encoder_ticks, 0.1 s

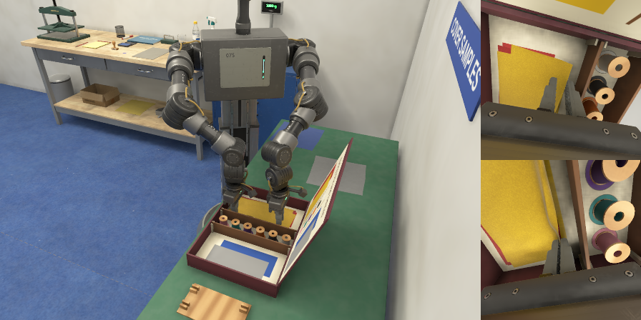R joints 81 5 -123 79 -56 -2 106, 511 -89 828, -1 0 -100, 86 -51 0, 2. L joints 81 -6 -123 50 -61 8 32, 603 73 851, 5 7 -100, 86 -50 0, 16. Torso joints 834. Base. Camera 1518 -193 1752, -82 10 -56, 12 99 0
2974,2106,651,2946,1413,2025,3254,2,2971,1984,647,2622,1349,2141,2407,16,834,0,0,2048

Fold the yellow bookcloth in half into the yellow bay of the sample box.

2974,2106,651,2946,1413,2025,3255,5,2984,2025,675,2711,1342,2111,2437,16,834,0,0,2048
